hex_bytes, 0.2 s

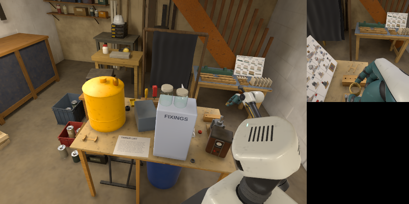R 595 701 1022, -51 84 21, 38 0 93, 14, tips 16 26 124, 15 66 126, 7 44 67, -10 42 60, -21 41 54. Base. Camera 1038, 3 57 82, 100 -5 0

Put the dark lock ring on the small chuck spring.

6E38329E87FA7FD811FFF800800800800800800800800800800800800800800800800800800
